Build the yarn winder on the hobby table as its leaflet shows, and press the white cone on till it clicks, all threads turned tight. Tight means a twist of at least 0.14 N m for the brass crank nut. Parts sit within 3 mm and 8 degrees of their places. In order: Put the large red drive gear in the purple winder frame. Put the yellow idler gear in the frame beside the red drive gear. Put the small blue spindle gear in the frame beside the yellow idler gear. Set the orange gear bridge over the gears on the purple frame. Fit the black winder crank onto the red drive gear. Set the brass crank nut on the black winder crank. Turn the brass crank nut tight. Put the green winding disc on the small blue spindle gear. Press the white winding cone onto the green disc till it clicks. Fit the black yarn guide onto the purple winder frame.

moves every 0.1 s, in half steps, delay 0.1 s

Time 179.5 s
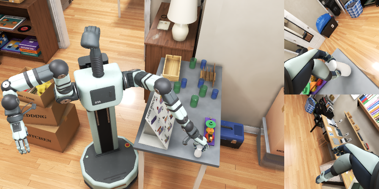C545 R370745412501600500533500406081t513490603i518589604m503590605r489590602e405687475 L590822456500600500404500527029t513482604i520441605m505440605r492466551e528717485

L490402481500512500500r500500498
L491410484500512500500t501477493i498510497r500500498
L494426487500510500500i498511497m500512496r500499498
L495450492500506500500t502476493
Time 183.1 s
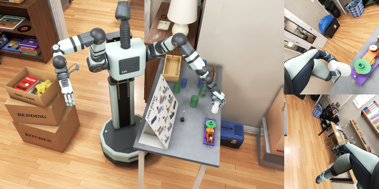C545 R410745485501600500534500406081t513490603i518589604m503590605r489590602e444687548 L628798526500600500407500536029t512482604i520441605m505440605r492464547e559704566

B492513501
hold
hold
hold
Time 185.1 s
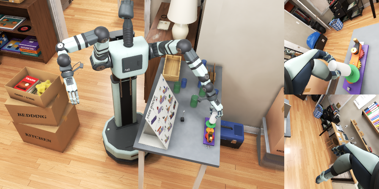C545 R412745487501600500534500406081t513490603i518589604m503590605r489590602e446687551 L621812511500600500428500569028t512481604i520441605m505440605r492464547e566714562

hold
hold
Lt502474491
hold
L497506508500502500500
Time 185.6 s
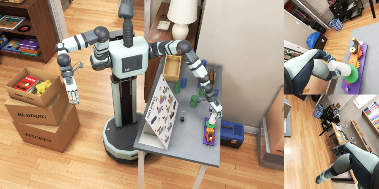C545 R412745487501600500534500406081t513490603i518589604m503590605r489590602e446687551 L621812511500600500428500569028t513481604i521441605m504440605r492464547e566714562

L498512512
L498508510
hold
hold
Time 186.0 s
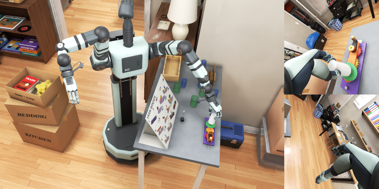C545 R412745487501600500534500406081t513490603i518589604m503590605r489590602e446687551 L621814512500600500429500570028t513481604i521441605m504440605r492464547e566715562

L497500501
L499502502
L499506502
L499506502
L499508502
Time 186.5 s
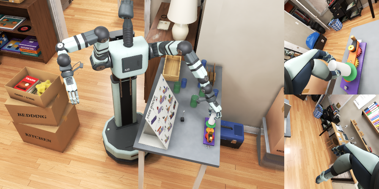C545 R412745487501600500534500406081t513490603i518589604m503590605r489590602e446687551 L621816512500600500429500570028t513481604i521441605m504440605r492464547e567716562

L499508502
hold
hold
hold
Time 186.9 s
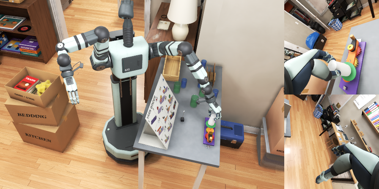C545 R412745487501600500534500406081t513490603i518589604m503590605r489590602e446687551 L621817512500600500428500570028t513481604i521441605m504440605r492464547e567717561

L499504504
L499510504
L499514502t501473491i498513497
L499514502
L499512502
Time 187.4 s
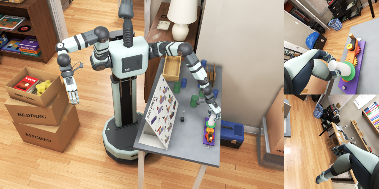C545 R412745487501600500534500406081t513490603i518589604m503590605r489590602e446687551 L621819512500600500429500570028t513481604i520441605m504440605r492464547e568718561

L499518504
L499522504500500500500
L500526504
L500528504
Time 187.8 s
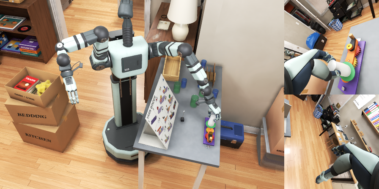C545 R411745488501600500534500406081t513490603i518589604m503590605r489590602e446687551 L620819512501600499428502570028t512481604i520441605m504440605r492464547e568719560

L500524504t503473491
L500518506
L500510506
L500502504
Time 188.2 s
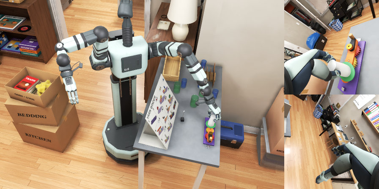C545 R412745488501600500534500406081t513490603i518589604m503590605r489590602e446687551 L620819512501600499428502570028t512481604i520441605m504440605r492464547e568719560

L500494504
L500492504
L499490504
hold
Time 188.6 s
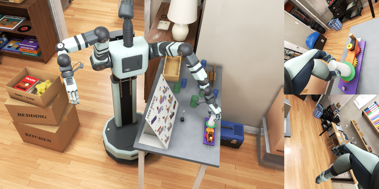C545 R412745487501600500534500406081t513490603i518589604m503590605r489590602e446687551 L621819512500600500429500570028t513481604i520441605m504440605r492464547e568718561

hold
hold
hold
L499504502
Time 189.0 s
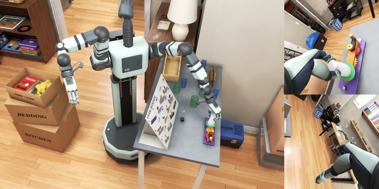C545 R412745487501600500534500406081t513490603i518589604m503590605r489590602e446687551 L621818512500600500429501570028t513481604i520441605m504440605r492464547e567717561

L499508502497500501500
hold
hold
hold
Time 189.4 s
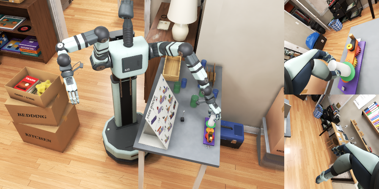C545 R412745487501600500534500406081t513490603i518589604m503590605r489590602e446687551 L621819512500600499429501570028t513481604i520441605m504440605r492464547e568718561

hold
Lt501486497i499507499m501507498
L499498502t501500500i500501500m500501500
Lt500501500i500499500m500499500
hold
L499498502t500500499i500499500m500499500
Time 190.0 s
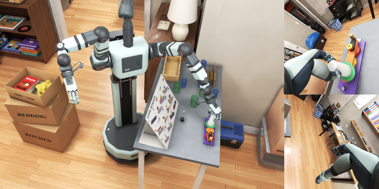C545 R412745487501600500534500406081t513490603i518589604m503590605r489590602e446687551 L621819512500600499428501570032t513484605i521439606m504439606r492464547e568718561

Li500499500m500499500
L499494502t500504500i500495500m500495500
L499490502t500508500i500492499m500491499r500501504
L499478504i499493500m501493500r500502505
L497466503500498500500t500504500m501497500r500502506
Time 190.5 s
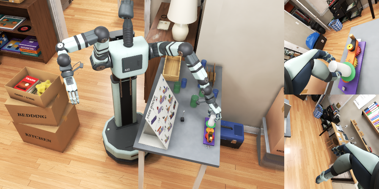C545 R412745487501600500534500406081t513490603i518589604m503590605r489590602e446687551 L621818512500600499428501570043t513488604i521433605m504432605r492465549e568716562

L489452502500492500500r500501504
L473444503500484500500r500500503
L441442510500470500500r500500502
L410448520500456500500
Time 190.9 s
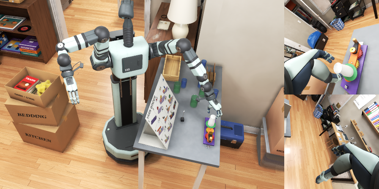C545 R412745487501600500534500406081t513490603i518589604m503590605r489590602e446687551 L617808513500600499423501563048t513491604i520431606m505431605r492466554e559708564

L390466532500448500500
L383486540502446501500e386476492
L383504544501446503500e412488495
L388516544501446503500e454492502
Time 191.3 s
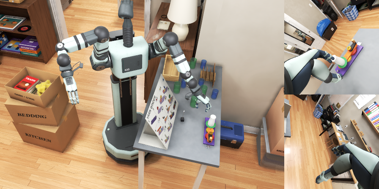C545 R412745487501600500534500406081t513490603i518589604m503590605r489590602e446687551 L594802520501600499405501531048t513491604i520431606m505431605r492466555e537701564

L404522539501452503500e487500500
L424524532502462501500e493508491
L454526519502478501500
L480524508
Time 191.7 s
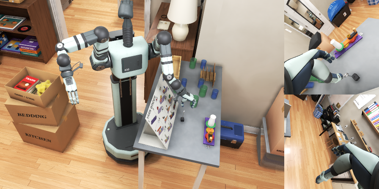C545 R412745487501600500534500406081t513490603i518589604m503590605r489590602e446687551 L576806527501600500400501500048t513491604i520431606m505431605r492466555e534701563

L494516504
hold
hold
hold
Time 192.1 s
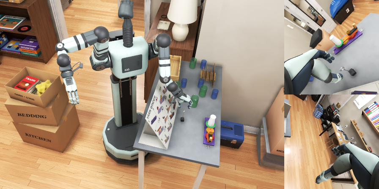C545 R412745487501600500534500406081t513490603i518589604m503590605r489590602e446687551 L575809528500600500400500499048t513491604i520431606m505431605r492466555e534703562

hold
hold
L502498501
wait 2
L501500503
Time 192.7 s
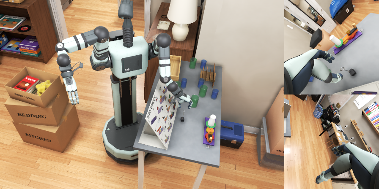C545 R412745487501600500534500406081t513490603i518589604m503590605r489590602e446687551 L575809527500600500400500499048t513491604i520431606m505431605r492466555e534703562

hold
L501502503t500498501i500501500m500502500
L502512505t500494501i500505500m500506500
L502524505500498500500t500491500i500508500m500509500
L502536507499496502500t500489500i500510500m500511500
L502542507t500493500i500506500m500505500
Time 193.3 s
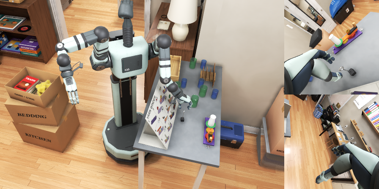C545 R412745487501600500534500406081t513490603i518589604m503590605r489590602e446687551 L575812528500600501400500498035t513485605i520436606m505438606r492466555e535706559

L502538507t500496500i500506500m500505500
L500526504t500500499i500502500m500501500
L501512503t500493498i500505499m500505498
Lt500499500i500502500m500501500
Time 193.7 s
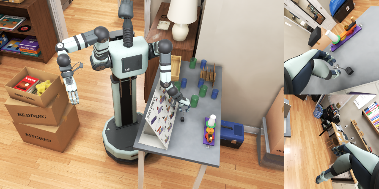C545 R412745487501600500534500406081t513490603i518589604m503590605r489590602e446687551 L575819528500600500400500497024t513479604i520443606m505443606r492466555e537710556

Lt500496499i500504499m500503499
Lt501487497i499508498m500507498r500500498
Lt500499500i500501500m500501500r500500501
Lt500500501i501502501m500503501r500500501
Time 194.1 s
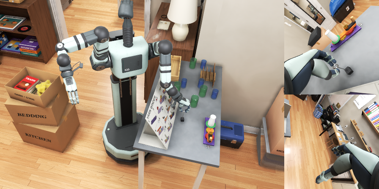C545 R412745487501600500534500406081t513490603i518589604m503590605r489590602e446687551 L575819528500600500400500497009t513471603i519449604m505449604r492466554e537710556

Lt499502502i501501501m500502502
Li500504500
Lt500497501i500506500m500505500
Lt500495500i500505500m500506500
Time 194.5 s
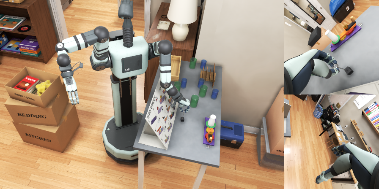C545 R412745487501600500534500406081t513490603i518589604m503590605r489590602e446687551 L575819528500600500400500497009t513472604i520451605m505451606r492466556e537710555

Lt500495500i500505500m500506500
Lt500494500i500505500m500505500
Lt500497499i500503499m500502499
L499496502t501491497i499504498m500504498r500500498
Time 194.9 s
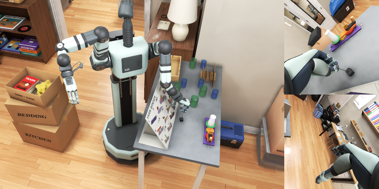C545 R412745487501600500534500406081t513490603i518589604m503590605r489590602e446687551 L575819528500600500400500497000t513469605i521455606m505456606r492466556e537710556

L499490502t502485493i497507496m499506495
L501478503t502482492i498505496m499507495r500500497
L500468504t503483493i498506497m499509496
L500466504t503483494i499508496r500500498
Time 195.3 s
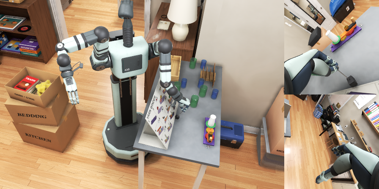C545 R412745487501600500534500406081t513490603i518589604m503590605r489590602e446687551 L575816528500600500400500497000t512466603i519458605m505457604r492466553e536707558

L499470502t503485494r500500498
L499482502r500500498
hold
Lt503484494r500500498
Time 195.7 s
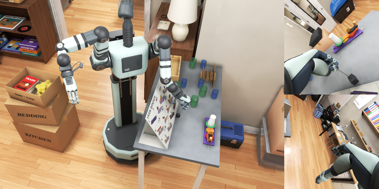C545 R412745487501600500534500406081t513490603i518589604m503590605r489590602e446687551 L575812529500600500400500497000t512466604i521458605m504458605r492466551e535704560

hold
L504498501498502499500
L516492504499512497500r500499498
L530486507500526494500
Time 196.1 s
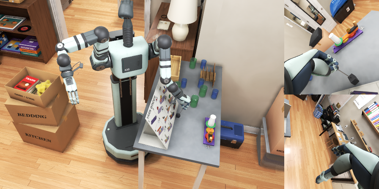C545 R412745487501600500534500406081t513490603i518589604m503590605r489590602e446687551 L575811528500600500400500499000t512466604i521458605m504458605r492466549e536704561

L541484509499542491500
L548482507497554490500
L550480508495560490500i496509496r500499499
L552480509493560489500
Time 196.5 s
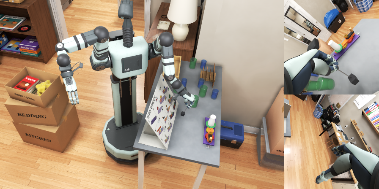C545 R412745487501600500534500406081t513490603i518589604m503590605r489590602e446687551 L584808529506600498405506531000t512466604i521458605m504458605r492465548e542700566

L552482509493560489500
L555484507493560491500
L555486507493560491500
L557488508492560493500
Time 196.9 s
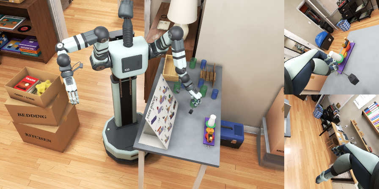C545 R412745487501600500534500406081t513490603i518589604m503590605r489590602e446687551 L595805530509599489428514568000t512466604i520457605m504458605r492464547e563697580

L557490508491560495500
L556490506489562494500
L554492503489562494500
L553494500489562496500
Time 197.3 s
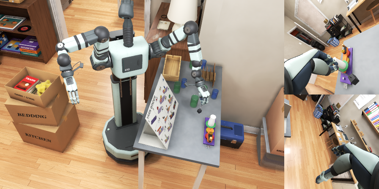C545 R412745488501600500534500406081t513490603i518589604m503590605r489590602e446687551 L607803530506597478464522590000t512466604i520457605m504458605r492464547e584704598

L552498498488560498500
L552504498487560500500
L552510498489560502500
L548516498490558503500
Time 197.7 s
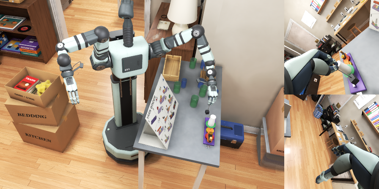C545 R412745487501600500534500406081t513490603i518589604m503590605r489590602e446687551 L618803529495595469505531595000t512466604i520457605m504458605r492464547e596719604

L532520501493536502500
L516522504497514501500
L500510500
L496500500
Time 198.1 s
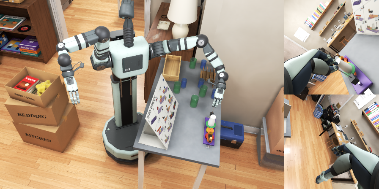C545 R413745487501600500534500406081t513490603i518589604m503590605r489590602e446687551 L625807528486594467526535590000t512466604i520457605m504458605r492464547e602731604

hold
hold
hold
Li497510495
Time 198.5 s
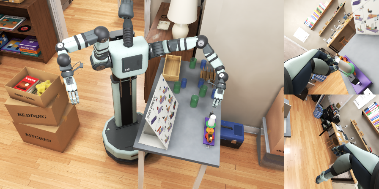C545 R412745487501600500534500406081t513490603i518589604m503590605r489590602e446687551 L624807528486594467526535590000t512466604i520457605m504458605r492464547e602731604

L496498500
hold
hold
hold
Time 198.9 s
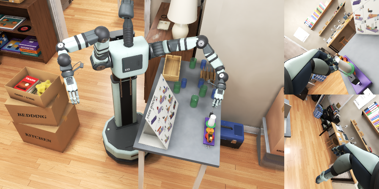C545 R412745487501600500534500406081t513490603i518589604m503590605r489590602e446687551 L624807528486594467526535590000t512466604i521458605m504458605r492464547e602731603

hold
L497508501498498495500
L496516500495496492500
L495520502
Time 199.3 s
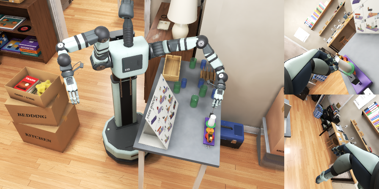C545 R413745487501600500534500406081t513490603i518589604m503590605r489590602e446687551 L624809528489593466525536590000t512466604i521458605m504458605r492464547e602731603

L497516501
L497508501499500497500
hold
Lt504484493i496510495
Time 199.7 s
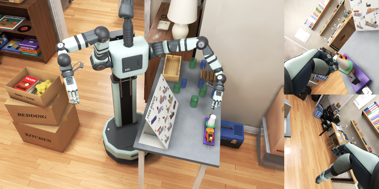C545 R413745487501600500534500406081t513490603i518589604m503590605r489590602e446687551 L624812528491593465526536590000t512466604i521458605m504458605r492464547e602733603

hold
L497498501
hold
L497500501
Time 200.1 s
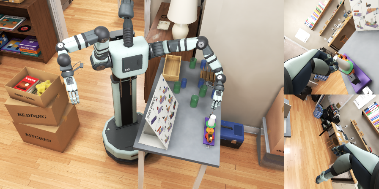C545 R412745487501600500534500406081t513490603i518589604m503590605r489590602e446687551 L624812528491593465526536590000t512466604i521458605m504458605r492464547e602733603

L496500499500498500500
L496504499500496500500
L496506499
L497510501
